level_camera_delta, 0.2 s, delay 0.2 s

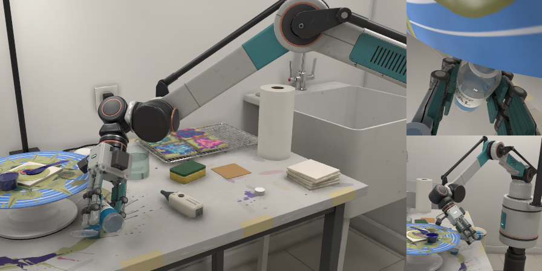R -207 456 817, -2 67 -74, 71 53 47, 40. Camera 534, 0 32 95, 100 0 0

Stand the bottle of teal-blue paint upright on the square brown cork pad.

R500508500525500517498
